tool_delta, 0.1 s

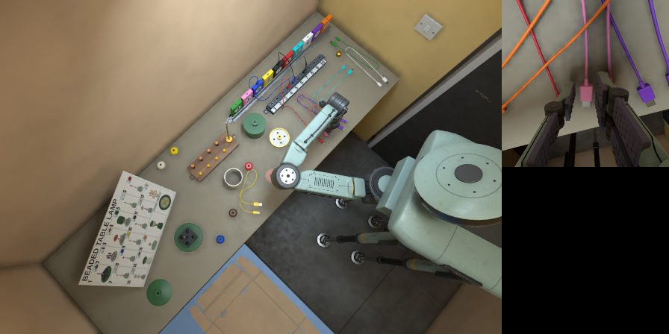R 365 1404 510, 4 100 -8, 90 0 44, 24. Base. Camera 1440, 1 97 23, 100 -1 0

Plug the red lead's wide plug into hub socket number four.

R501500510500500500500 B500500500
